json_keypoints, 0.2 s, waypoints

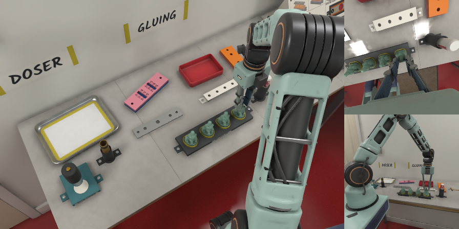R 395 -308 83, -6 0 -100, 0 -100 0, 24. Base. Camera 37 204 906, 45 -29 -84, -52 -85 1
{"arm": {"points": [402.5, -307.6, 202.8, 394.8, -285.6, 83.1, 395.0, -329.4, 83.0]}, "base": [0.0, 0.0, 0.000]}

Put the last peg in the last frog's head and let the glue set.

{"arm": {"points": [401.6, -307.3, 222.4, 395.1, -265.0, 102.7, 395.6, -348.8, 102.4]}, "base": [-0.4, 0.0, 0.000]}
